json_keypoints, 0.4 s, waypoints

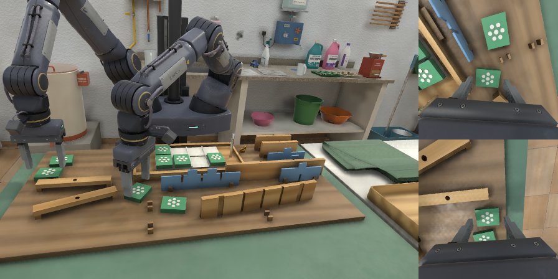R 436 -387 56, 0 0 -100, -1 -100 0, 70. L 547 -144 52, 0 0 -100, 86 -50 0, 70. Base. Camera 1114 -108 452, -87 22 -43, 21 98 7
{"right": {"points": [435.8, -386.9, 175.6, 436.2, -341.8, 55.8, 435.4, -431.4, 55.5]}, "left": {"points": [546.9, -144.4, 172.0, 585.4, -166.8, 51.9, 507.9, -121.9, 52.1]}, "base": [0.0, 0.0, 0.000]}

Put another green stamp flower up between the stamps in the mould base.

{"right": {"points": [436.3, -386.1, 172.6, 436.7, -341.3, 52.6, 436.2, -430.9, 52.6]}, "left": {"points": [546.7, -144.3, 172.1, 585.2, -166.7, 52.0, 507.7, -121.8, 52.2]}, "base": [0.0, 0.1, 0.000]}
